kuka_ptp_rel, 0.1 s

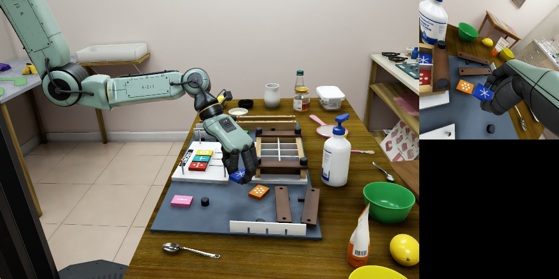R joints 12 7 86 -29 -69 54, 579 -188 97, 0 0 -100, 49 -87 0, 34, tips 20 29 149, 30 82 150, 8 82 150, -13 50 70. Torso joints 778. Base. Camera 386 -961 577, 14 89 -43, 98 -19 -7

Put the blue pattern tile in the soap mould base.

PTP_REL {A1 -3.42, A2 0.82, A3 -0.32, A4 -2.01, A5 -6.00, A6 7.87}
GRIP(18.9)
